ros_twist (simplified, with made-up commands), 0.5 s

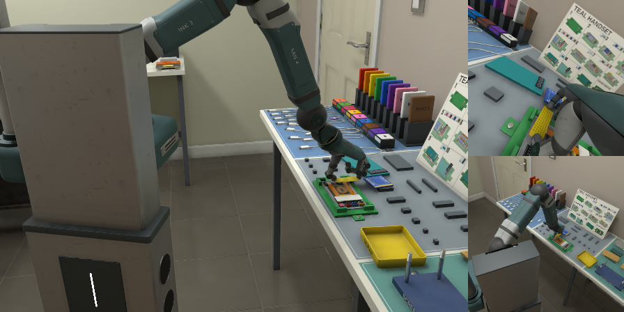R 344 -502 22, 15 3 -99, 27 -96 1, 36, tips 15 11 114, 15 81 115, 6 44 66. Base. Camera -832 -452 573, 90 20 -38, 21 -98 -3

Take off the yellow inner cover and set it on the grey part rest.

twist: {linear: {x: 0.001, y: 0.000, z: 0.011}, angular: {x: 0.00, y: 0.00, z: 0.00}}
gripper: {position: 0.025}
thumb: {thumb_x: -0.001, thumb_y: -0.005, thumb_z: -0.002}
index: {index_x: 0.000, index_y: 0.005, index_z: -0.002}
middle: {middle_x: 0.000, middle_y: 0.002, middle_z: -0.005}
cmd_vel: {linear: {x: 0.000, y: 0.000}, angular: {z: 0.000}}
